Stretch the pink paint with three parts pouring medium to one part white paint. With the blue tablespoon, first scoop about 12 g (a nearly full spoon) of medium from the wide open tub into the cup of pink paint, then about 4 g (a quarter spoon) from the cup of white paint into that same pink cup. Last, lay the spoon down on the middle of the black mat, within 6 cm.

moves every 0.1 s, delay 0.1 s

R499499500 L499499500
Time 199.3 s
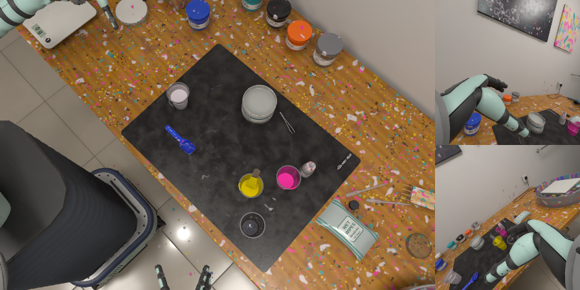C572 R482688245495534594597523497081t513490603i518589604m503590605e391678186 L445678398569546443429527435081t513510603i518411604m503411605e334689382

R499500500e501498497 L499501500
R500505500e502495491 L499506500e496502507
R500513500e503496488 L500514500e493506512
R499519500e502501490 L500520501e494512512
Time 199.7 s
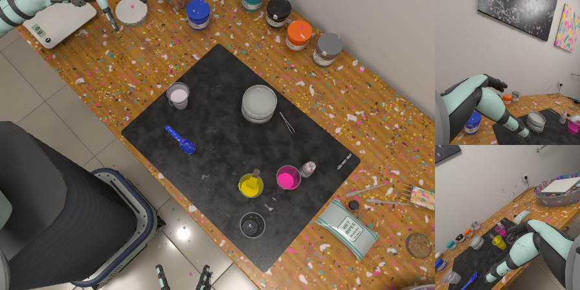C572 R483691245495534594597523497081t513490603i518589604m503590605e391677184 L445681398569546444429527435081t513510603i518411604m503411605e333690383

R499523501e502506493 L500524501e495517510
R500524501e502510496 L500524501e495518509
R500523500e501512498 L499523500e496518508
R499520500e501512500 L499520500499500500500e497518508
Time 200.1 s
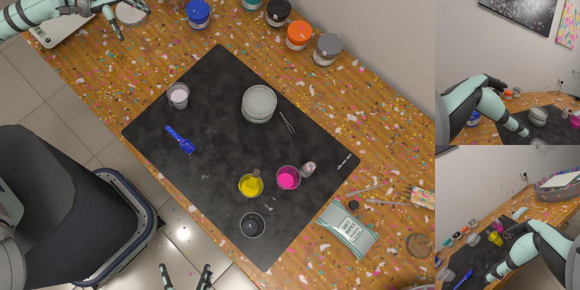C572 R483702245495534594597523497081t513490603i518589604m503590605e392679181 L445692398569546444429527435081t513510603i518411604m503411605e331697387

R499518500499500501500e501513500 L499519500e498518508
R499518499e501513501 L499518500e498518508
R499518499500500500500e500513502 L499517500e498517508
R499517500e500514502 L499517500e498517508
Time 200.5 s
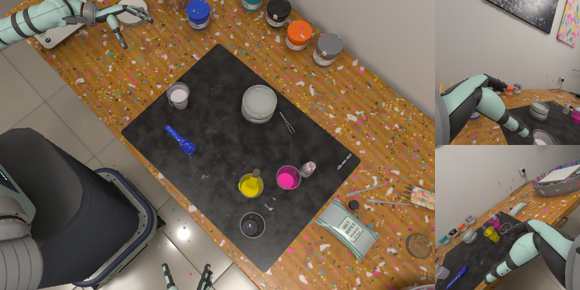C572 R482711245495535594597524496081t513490603i518589604m503590605e392685182 L445702398569545443429526435081t513510603i518411604m503411605e329705391

R499518500e500515503 L499518499e498517509
R499519500e500515504 L499519499e498517509
R499517500e499515504 L499516500e498516509
R499514500e499513504 L499513500e498515510
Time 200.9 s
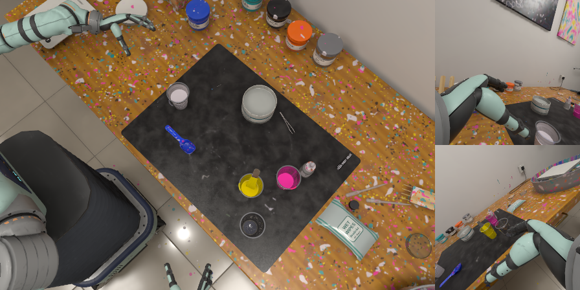C572 R483721245495535594597524496081t513490603i518589604m503590605e392693183 L445711398569545443429526435081t513510603i518411604m503411605e328714395

R499509499501500499500e499510503 L499507499e498512512
L499501499501500499500e498504509
hold
L498497498
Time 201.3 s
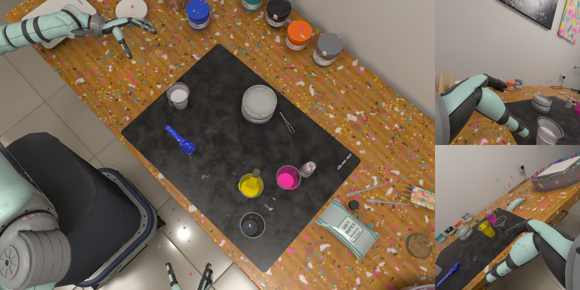C572 R483723245495534594597523496081t513490603i518589604m503590605e391695184 L445713398569545444429528435081t513510603i518411604m503411605e327717399

hold
hold
R502500506498499499500t500502501i500498501m500498500
R504500513496497498500t500507501i500493501m500492500
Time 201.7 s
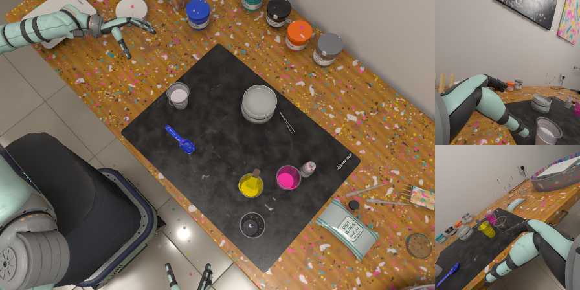C572 R483723246495535594597522497081t513490603i518589604m503589605e393695183 L445713398569545444429528435081t513510603i518411604m503411605e327717399

R508499523494495496500t500511501i500489501m500488500
R512500533491494495500t500512500i500488500m500488500
R515500542488492494500t500512500i500489500m500488500
R515499549488491493500t500512500i500489500m500488500e560496494
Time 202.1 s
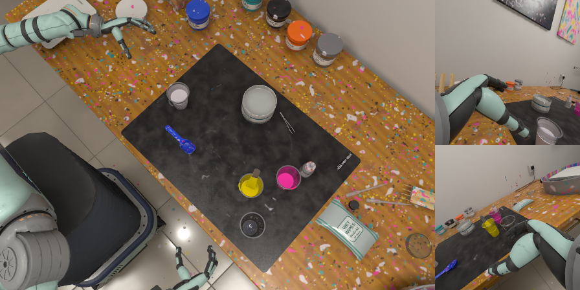C572 R488724260489548587599515504059t513504604i518574605m503575605e410691179 L445713398569545444429528435081t513510603i518411604m503411605e327717399

R514499552488491492500t500514500i500488500m500488500e559514507
R514499552488491492500t500513500i500489500m500488500e558526517
R513498553488492493500t500504500i500498500m500498500
R512498554488493493500t501517496i500489497m500494498
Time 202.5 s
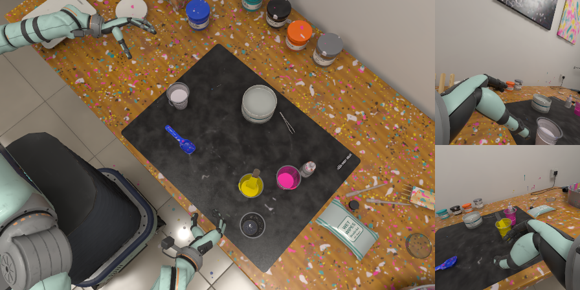C572 R493725280484561577599507515033t513517605i518562606m503562605e429697182 L445713398569545444429527435081t513510603i518411604m503411605e327717399

R509497555488492492500t500502500i500496500m500497500
R506497555487492492500t501508498i500493499m500496499
R502497554487491492500t502519493i499486496m500491498
R498496553487491492500t500501500i500499500m500499500e553503552
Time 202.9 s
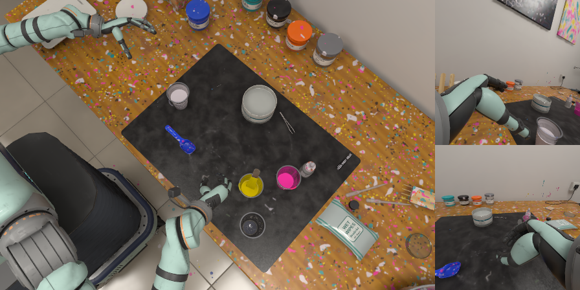C572 R497725306483578560596499528014t514529602i517553604m503557604e463703202 L445713398569545444429527435081t513510603i518411604m503411605e327717399

R493496550486490492500t499491502i500506501e546504556
R487496548486490492500i501510503m500504502
R483498543486490492500t499492502m500502501
R479498538486489492500
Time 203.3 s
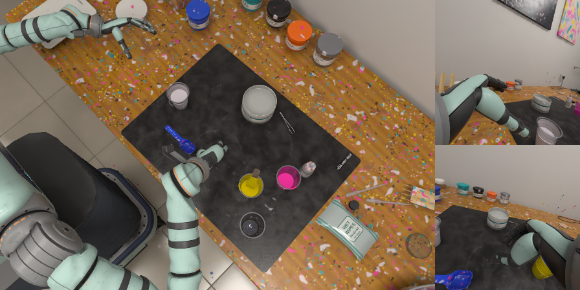C572 R494725325485589543591496540024t513522604i518558605m503558605e477705220 L445713398569545444429527435081t513510603i518411604m503411605e327717399

R475499532486489492500
R472500527486490492500
R470503521486490492500
R470506516486490492500
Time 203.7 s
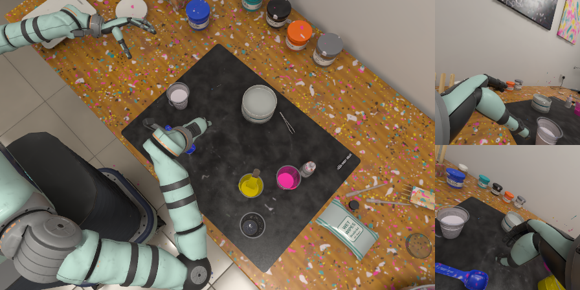C572 R481727338494598518582495557026t512520604i518559606m503559605e486706248 L445713398569545444429527435081t513510603i518411604m503411605e327717399

R471511512486490492500
R472516508487490493500
R476520505490492495500
R481522502492494496500
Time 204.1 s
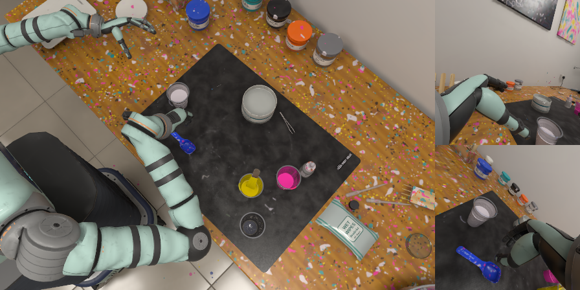C572 R470734342503600499573498568026t512520604i518559606m503559605e484708261 L445713398569545444429527435081t513510603i518411604m503411605e327717399

R488519500495496497500
R493513499
R497506499
hold
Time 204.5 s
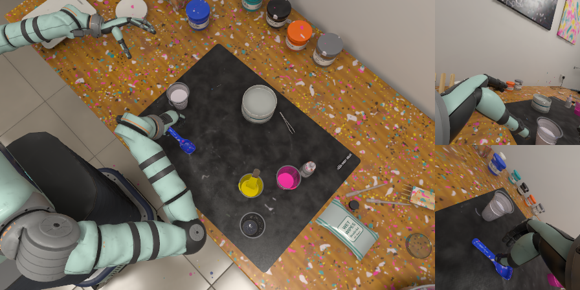C572 R467740342506600494570500571026t512520604i518559606m503559605e482712263 L445713398569545444429527435081t513510603i518411604m503411605e327717399

R499499499
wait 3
R499498499
R499497499
hold
R500498499
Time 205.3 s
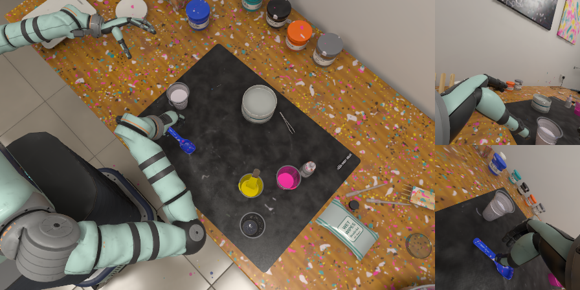C572 R466740342506600494570500571026t512520604i518559606m503559605e482712263 L445713398569545444429527435081t513510603i518411604m503411605e327717399

hold
hold
R499501499
R500505499
R500510499
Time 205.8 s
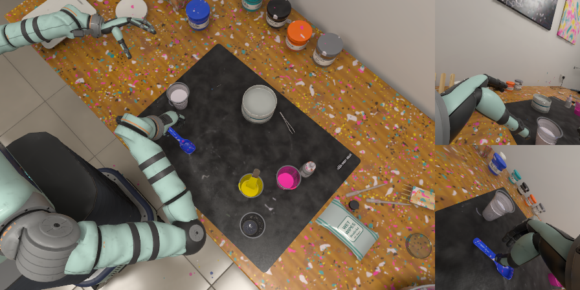C572 R467741342506600494570500571026t512520604i518559606m503559605e482712263 L445713398569545444429527435081t513510603i518411604m503411605e327717399

R500515499
R500517499
R500518499500500500500
R500516499
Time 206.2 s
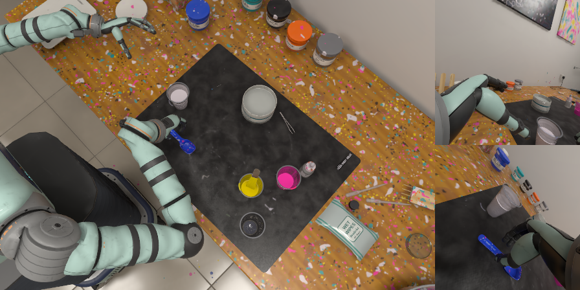C572 R467748342506600494570500571026t512520604i518559606m503559605e480714261 L445713398569545444429527435081t513510603i518411604m503411605e327717399

R500512499
R500508499
R499505499
R499502500
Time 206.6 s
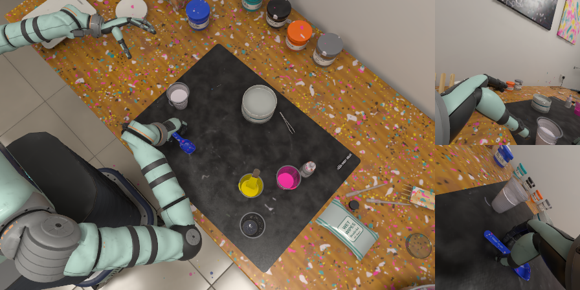C572 R467754342506600494571500571026t512520604i518559606m503559605e479716260 L445713398569545444429527435081t513510603i518411604m503411605e327717399

R499501499
hold
hold
R500500500t500503500i500497500m500497500
R500498500t500506500i500495500m500495500
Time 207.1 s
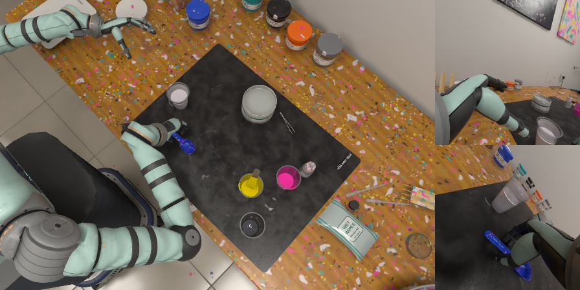C572 R467754342506600494571499571025t512521604i518558605m503558605e479716260 L445713398569545444429527435081t513510603i518411604m503411605e327717399

Ri500495500m500495500 L500498499
Rt500505500i500494500m500495500
R499498499t500504500i500494500m500495500
Rt500504500i500493500m500495500
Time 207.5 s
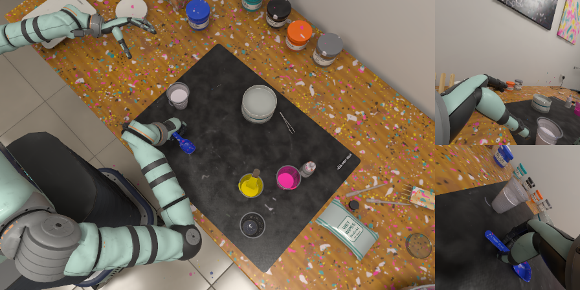C572 R467754342506600494571500571015t513526605i518554606m503553606e479716260 L445713398569545444429527435081t513510603i518411604m503411605e327717399

Rt500501499i500498499m500499499
Rt501508498i500495498m500498499
Rt502514495i499492497m500496498
R499496499500501500500t502518494i499490496m500495498
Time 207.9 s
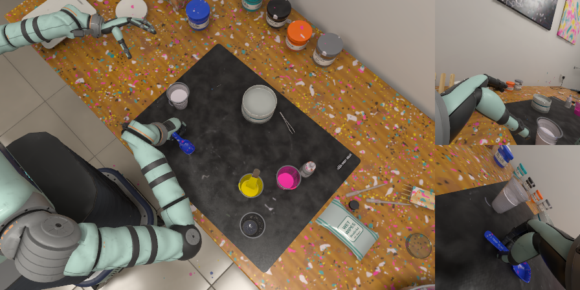C572 R467754342506600494571500571012t513527604i518551605m503551605e479716260 L445713398569545444429527435081t513510603i518411604m503411605e327717399

R500492499
R501486500i500489496m500494497
R503480501
R507472503e509487508
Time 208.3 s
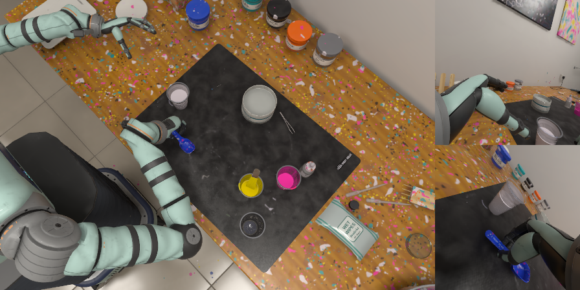C572 R467750343506600494571500570011t513527604i518551605m503551605e479715261 L445713398569545444429527435081t513510603i518411604m503411605e327717399

R511465505501501501500e511482510
R516463508501502501500
R521465511501503501500
R526472513502503502500
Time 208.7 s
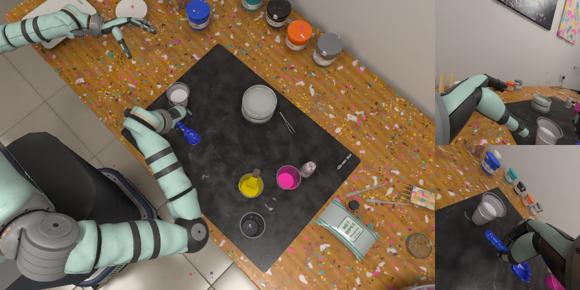C572 R475734347505600495573500568011t513527604i518551605m503551605e485707265 L445713398569545444429527435081t513510603i518411604m503411605e327717399

R531481515503504502500
R536489517503504502500
R539495519503504502500
R540498520504504502500
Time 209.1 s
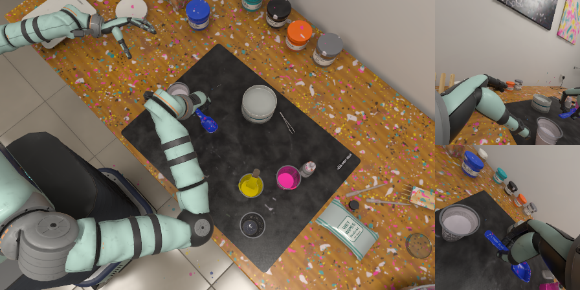C572 R490729355500600498577501564011t513527604i518551605m503551605e487702268 L445713398569545444429527435081t513510603i518411604m503411605e327717399

R540499520504505501500
R541500519504505501500
R541500519504504501500
R540500519504504501500
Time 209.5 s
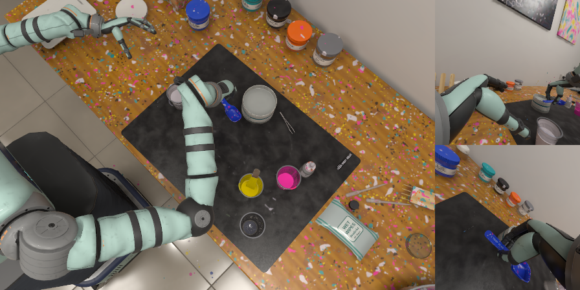C572 R508729364496600503581501559011t513527604i518551605m503551605e487699275 L445713398569545444429527435081t513510603i518411604m503411605e327717399

R540500519504505501500
R536500517504504500500
R530499514504504500500
R521499509503503500500
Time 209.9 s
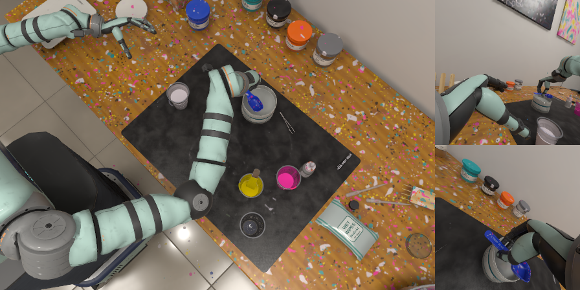C572 R524729372494599508585501553011t513527604i518551605m503551605e485695284 L445713398569545444429527435081t513510603i518411604m503411605e327717398

R513499505
R506499502501501499500
hold
hold
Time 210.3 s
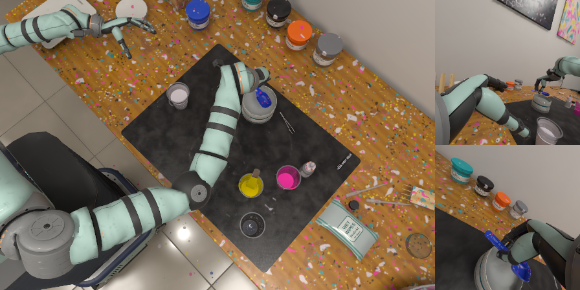C572 R528729374494599510585500552011t513527604i518551605m503551605e485694287 L445713398569545444429527435081t513510603i518411604m503411605e327717398

hold
R500499498502500500500
R500500497504500502500
R501502496507500504500t500517494m501495498
R502504495511500506500
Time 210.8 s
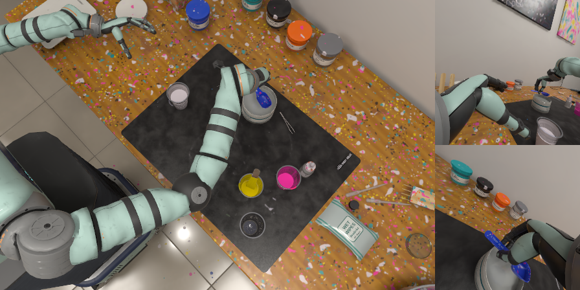C572 R528730374492599514585499552011t513527604i518551605m503551605e485695284 L445713398569545444429527435081t513510603i518411604m503411605e327717399

R502505493513500507500
R502507492514500507500
R502509493512500507500
R502511495509500505500
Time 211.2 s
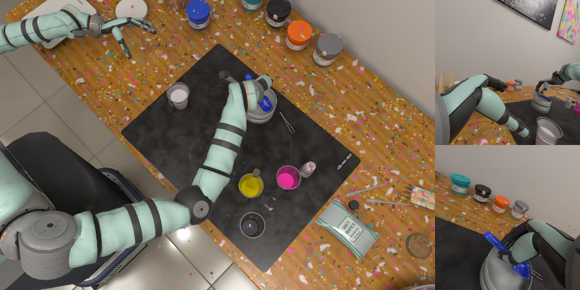C572 R529733372483593532586498552011t511528604i518551605m504552605e485701277 L445713398569545444429527435081t513510603i518411604m503411605e327717399

R501512496506500503500t503516494
R499511498
R499508499
R499504499
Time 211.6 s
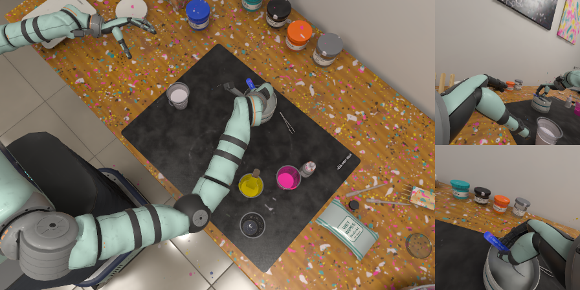C572 R529738371479590539586498552011t512528604i518551605m504552605e484704275 L445713398569545444429527435081t513510603i518411604m503411605e327717399

R499501499
hold
hold
hold
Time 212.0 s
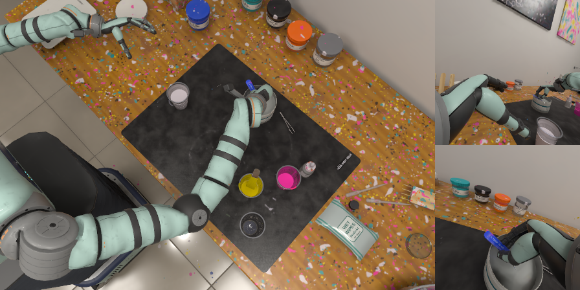C572 R529740371479590539586498552011t512528604i518551605m504552605e484704275 L445713398569545444429527435081t513510603i518411604m503411605e327717399

R499498499499500500500
R498497500497500499500
R497495502494500496500
R497494503490500494500
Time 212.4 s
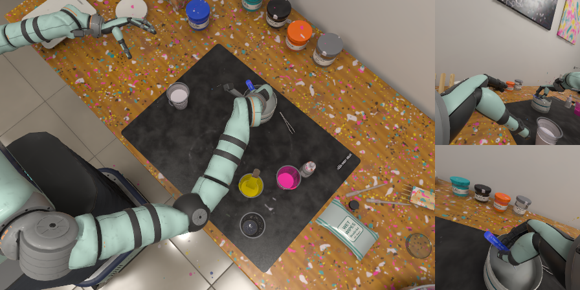C572 R529739371480591536586499552011t512528604i518551605m504552605e484703277 L445713398569545444429527435081t513510603i518411604m503411605e327717399

R497494503487500493500t503516494m500493497
R497493504486500492500
R496492504485500492500
R497490503486500492500
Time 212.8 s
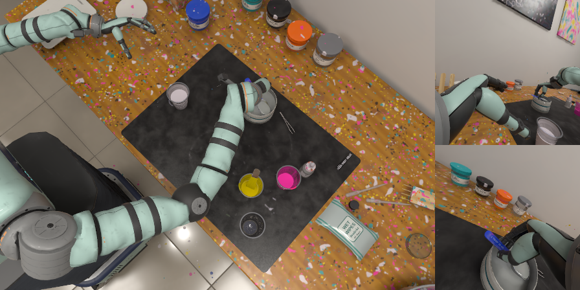C572 R528738372490598517586499552011t513528604i518551605m503551605e484698284 L445713398569545444429527435081t513510603i518411604m503411605e327717398

R497488502488500493500
R497488501491500495500
R498489501494500497500
R498491501497500498500
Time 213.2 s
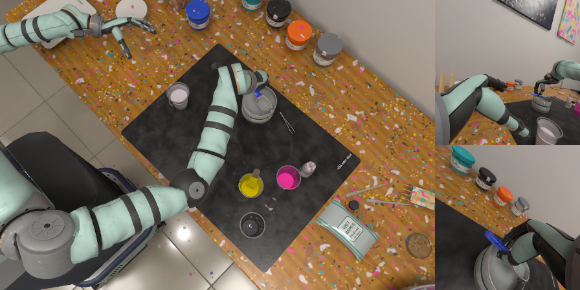C572 R528733373499600501585500552011t513528604i518551605m503551605e483694290 L445713398569545444429527435081t513510603i518411604m503411605e327717398

hold
R499497499
hold
hold
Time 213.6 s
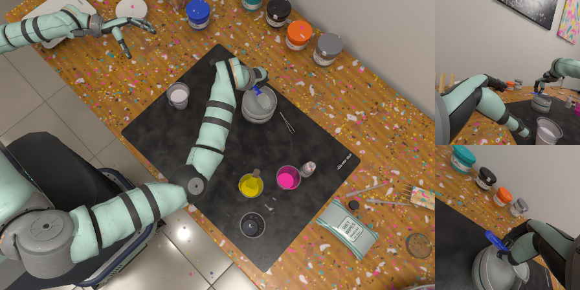C572 R528732374501600500585500552011t513528604i518551605m503551605e483694291 L445713398569545444429527435081t513510603i518411604m503411605e327717399

hold
hold
hold
hold
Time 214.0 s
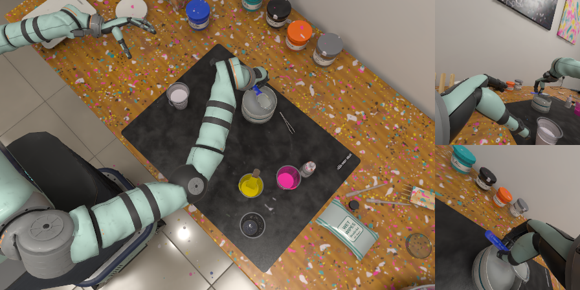C572 R528732374501600500585500552011t513528604i518551605m503551605e483694291 L445713398569545444429527435081t513510603i518411604m503411605e327717399

hold
hold
hold
hold
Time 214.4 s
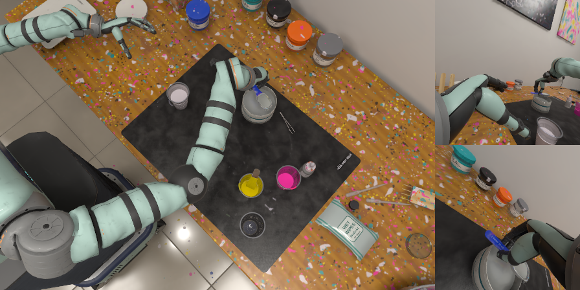C572 R528732374501600500585500552011t513528604i518551605m503551605e483694290 L445713398569545444429527435081t513510603i518411604m503411605e327717399

hold
hold
hold
hold
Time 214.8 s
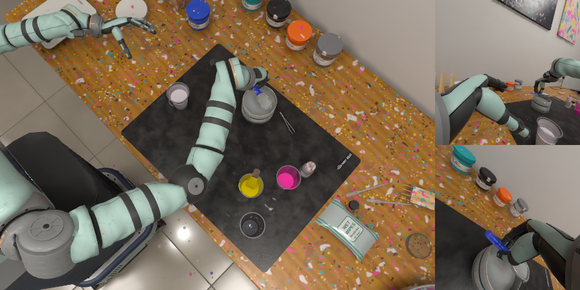C572 R528732374501600500585500552011t513528604i518551605m503551605e483694290 L445713398569545444429527435081t513510603i518411604m503411605e327717399

hold
hold
hold
hold
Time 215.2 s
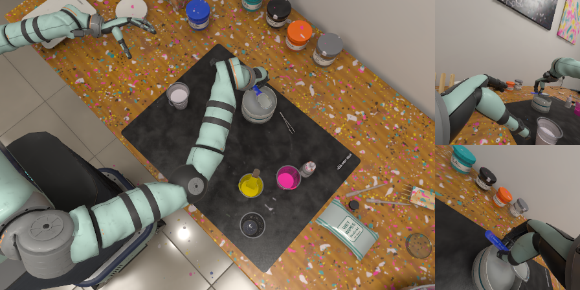C572 R528732374501600500585500552011t513528604i518551605m503551605e483694290 L445713398569545444429527435081t513510603i518411604m503411605e327717399

hold
hold
hold
hold
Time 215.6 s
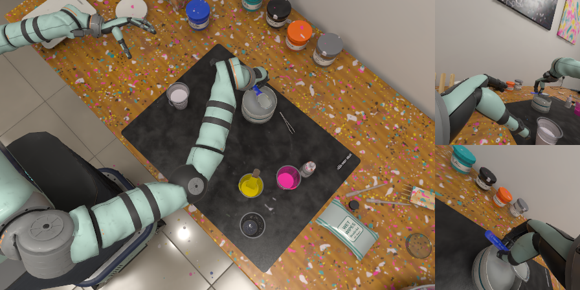C572 R528732374501600500585500552011t513528604i518551605m503551605e483694290 L445713398569545444429527435081t513510603i518411604m503411605e327717399

hold
hold
hold
hold
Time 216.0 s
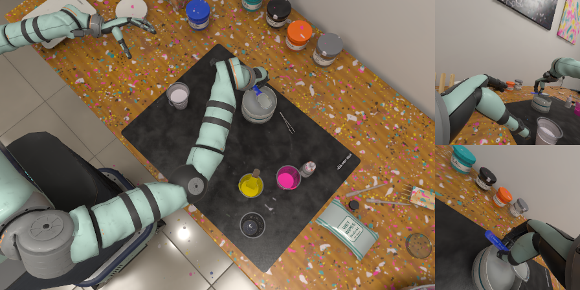C572 R528732374501600500585500552011t513528604i518551605m503551605e483694290 L445713398569545444429527435081t513510603i518411604m503411605e327717399

hold
hold
hold
hold
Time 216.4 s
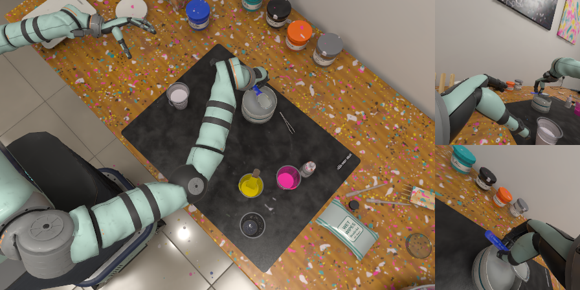C572 R528732374501600500585500552011t513528604i518551605m503551605e483694290 L445713398569545444429527435081t513510603i518411604m503411605e327717399

hold
R500497495e502496498
R502497490
R503496483
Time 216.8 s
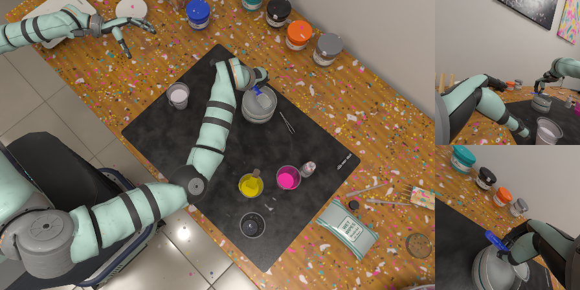C572 R528732373501600500585500552011t513528604i518551605m503551605e483693290 L445713398569545444429527435081t513510603i518411604m503411605e327717398

R505496475
R507495468
R509495461
R511494455
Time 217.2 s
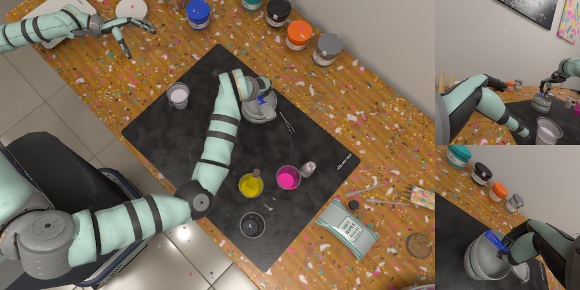C572 R530731363501600500585499552011t513528604i518551605m503551605e487695280 L445713398569545444429527435081t513510603i518411604m503411605e327717398

R513494451
R513494449
R512494450
R511495454
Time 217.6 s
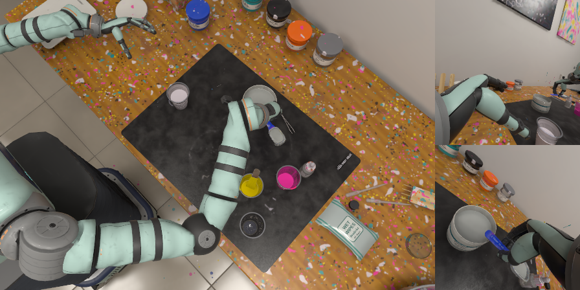C572 R536729343501600500585499552011t513528604i518551605m503551605e490696260 L445713398569545444429527435081t513510603i518411604m503411605e327717398

R511496458499500500500
R509497465
R506497473
R504497481
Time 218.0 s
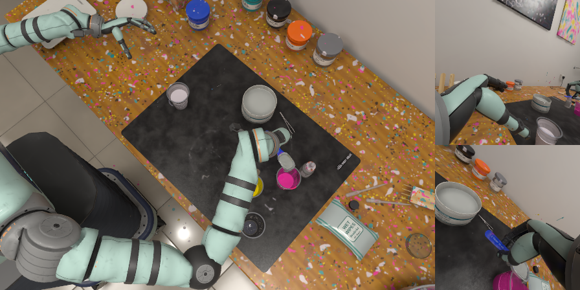C572 R541728323501600500585499552011t513528604i518551605m503551605e490693242 L445713398569545444429527435081t513510603i518411604m503411605e327717398

R502498488
R500498495
hold
hold
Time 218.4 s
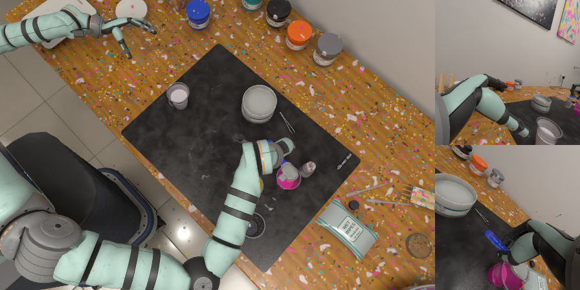C572 R542727319501600500585499552011t513528604i518551605m503551605e490692240 L445713398569545444429527435081t513510603i518411604m503411605e327717398

hold
hold
hold
hold
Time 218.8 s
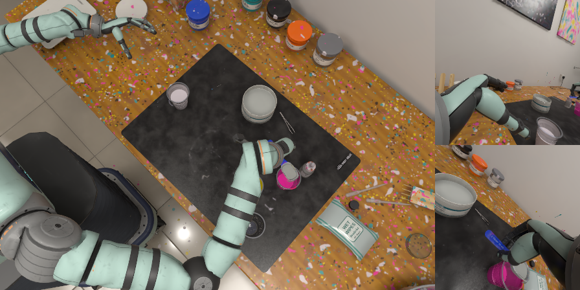C572 R542727319501600499585500552011t513528604i518551605m503551605e490692240 L445713398569545444429527435081t513510603i518411604m503411605e327717398

hold
hold
hold
hold
